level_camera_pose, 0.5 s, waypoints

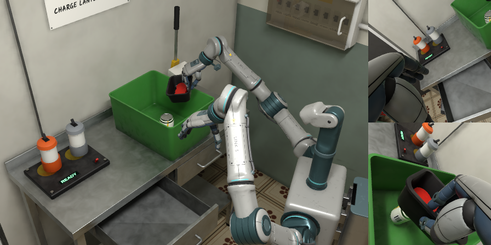R 26 1010 1599, -2 99 10, -99 -1 -10, 0, tips 17 44 121, 23 58 122, 4 54 123, -12 53 119, -27 53 107. L 53 859 1054, 0 100 0, 83 0 -56, 93, tips 15 10 122, 21 -103 119, 4 -105 123, -13 -106 119, -28 -102 98. Camera 2205, 0 60 80, 100 0 0
R507753650498599510401499490000t500500500i500500500m500500500r500500500l500500500 L513715513500600500583500444093t500500500i500500500m500500500r500500500l500500500

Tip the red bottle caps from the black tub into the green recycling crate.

R511753655500599512401502486000t497527484i497483493m502483490
